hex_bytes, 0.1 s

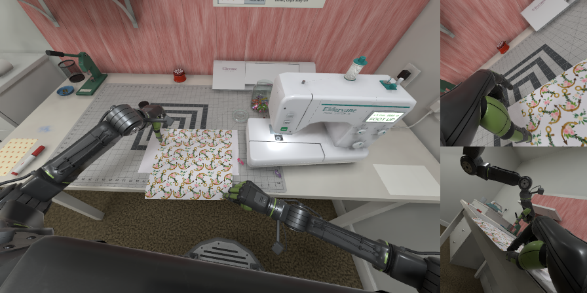R 24 569 211, -72 61 34, -56 -79 25, 0, tips 15 40 125, 17 52 126, 7 44 63, -10 43 56, -22 42 51. L -222 480 453, 1 98 19, -3 19 -98, 59, tips 15 5 124, 15 -94 125, 6 -43 75, -10 -40 66, -21 -40 60. Base. Head 8 53. Camera 581, 0 80 60, 100 0 0

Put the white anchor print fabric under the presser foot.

800800800800800800AAF7FF7587F37FF89E7E78008008008007F08448008008008008008008008008008788017E27FD8007ED800800800800800800800800800800800800800800800
